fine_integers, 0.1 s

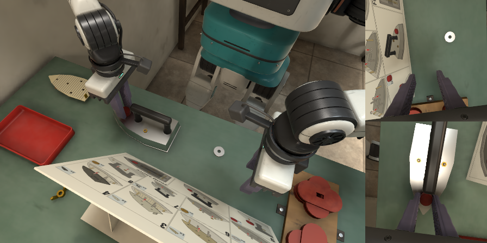R 443 -187 64, 0 0 -100, 99 14 0, 26. L 458 187 114, 0 -1 -100, -99 -14 0, 46. Base. Camera 666 118 580, -46 -24 -86, -52 85 4
44342,-18719,6372,-20640,-23644,18,2603,45824,18737,11426,23654,-20613,72,4577,0,0,0

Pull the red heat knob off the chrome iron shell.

44356,-18766,7023,-20640,-23649,14,0,45813,18738,11431,23654,-20613,72,4577,1,0,-1
